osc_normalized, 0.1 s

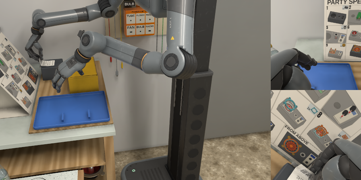R 593 -397 917, -33 0 -95, 94 -6 -33, 0, tips 17 38 123, 24 52 125, 6 52 123, -13 48 121. L 453 28 976, 0 -52 -86, -94 -29 18, 96, tips 17 13 122, 29 -105 124, 6 -107 125, -18 -107 121. Base. Camera 450 1131 1490, -22 -85 -47, -97 25 -1

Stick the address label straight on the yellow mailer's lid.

[-0.040, 0.004, 0.041, 0.004, 0.019, -0.001, 0.99, 0.000, 0.000, 0.000, 0.000, 0.000, 0.000, 0.000, 0.000, 0.000, 0.000, 0.000, 0.000, 0.000, 0.000, 0.000, 0.000, 0.000, 0.000, -1.00, 0.000, 0.000, 0.000, 0.000, 0.000, 0.000, 0.000, 0.000, 0.000, 0.000, 0.000, 0.000, 0.000, 0.000, 0.000]
